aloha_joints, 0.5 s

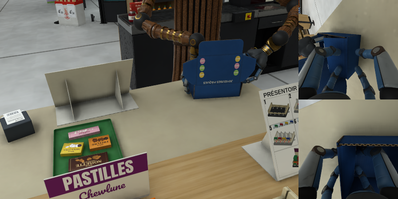R joints 16 53 -85 80 51 -89 2, 656 43 22, 1 -3 -100, 48 88 -2, 69, tips 0 -44 179, 44 1 178, 1 44 178, -44 0 179. L joints 86 61 -109 103 98 -54 -21, 582 292 90, 19 -68 -71, -82 28 -50, 70, tips 0 45 179, 45 0 179, 0 -45 179, -45 0 179. Torso joints 438. Base. Camera 2055 139 735, -85 -22 -49, -23 97 -5
[1.496, 1.063, -1.909, 1.792, 1.707, -0.950, -0.361, 0.36, 0.000, 0.045, 0.179, 0.045, 0.000, 0.179, 0.000, -0.045, 0.179, -0.045, 0.000, 0.179, 0.284, 0.920, -1.488, 1.394, 0.892, -1.551, 0.028, 0.35, 0.000, -0.044, 0.179, 0.044, 0.001, 0.178, 0.001, 0.044, 0.178, -0.044, 0.000, 0.179, 0.438, 0.000, 0.000, 0.000]

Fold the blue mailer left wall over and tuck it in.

[1.234, 1.237, -1.948, 1.911, 1.346, -1.000, 0.196, 0.36, 0.000, 0.044, 0.179, 0.045, 0.000, 0.179, 0.000, -0.045, 0.179, -0.045, 0.000, 0.179, 0.265, 0.918, -1.506, 1.367, 0.869, -1.549, 0.037, 0.44, 0.000, -0.044, 0.179, 0.050, -0.006, 0.182, -0.002, 0.060, 0.183, -0.045, 0.001, 0.179, 0.436, 0.000, 0.000, 0.000]
